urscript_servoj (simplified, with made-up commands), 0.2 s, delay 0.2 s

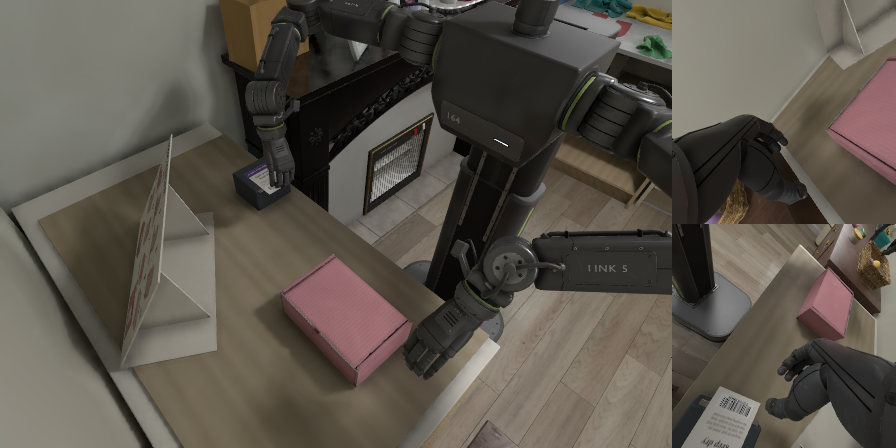R joints 103 79 -121 115 93 -61 -47, 395 -343 168, -3 -40 -92, 17 90 -39, 32, tips 13 17 105, 18 62 105, 3 62 105, -10 62 102, -23 64 92. L joints 107 57 -124 119 51 -49 69, 510 204 211, 0 0 -100, -98 18 0, 53, tips 13 -7 105, 18 -72 106, 3 -72 105, -11 -73 102, -23 -74 92. Torso joints 776. Base. Camera 828 316 824, -47 -49 -73, -74 68 2
right: servoj([1.7960, 1.3735, -2.1110, 2.0151, 1.6250, -1.0668, -0.8237])
right: rq_move(153)
right: set_thumb([0.013, 0.017, 0.105])
right: set_index([0.018, 0.062, 0.105])
right: set_middle([0.003, 0.062, 0.105])
right: set_ring([-0.010, 0.062, 0.102])
right: set_little([-0.023, 0.064, 0.092])
left: servoj([1.8628, 0.9995, -2.1556, 2.0845, 0.8962, -0.8547, 1.2093])
left: rq_move(88)
left: set_thumb([0.013, -0.007, 0.105])
left: set_index([0.018, -0.072, 0.106])
left: set_middle([0.003, -0.072, 0.105])
left: set_ring([-0.011, -0.073, 0.102])
left: set_little([-0.023, -0.074, 0.092])
set_torso([0.776])
set_base([0.000, 0.000, 0.0000])

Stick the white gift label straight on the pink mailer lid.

right: servoj([1.7461, 1.4164, -2.1385, 1.9903, 1.5760, -1.1287, -1.0711])
right: rq_move(152)
right: set_thumb([0.013, 0.016, 0.105])
right: set_index([0.018, 0.061, 0.105])
right: set_ring([-0.010, 0.063, 0.102])
left: servoj([1.8620, 0.9979, -2.1557, 2.0817, 0.8971, -0.8537, 1.2084])
left: set_index([0.018, -0.072, 0.105])
left: set_ring([-0.011, -0.072, 0.102])
left: set_little([-0.023, -0.075, 0.092])
set_base([0.000, 0.000, -0.0001])
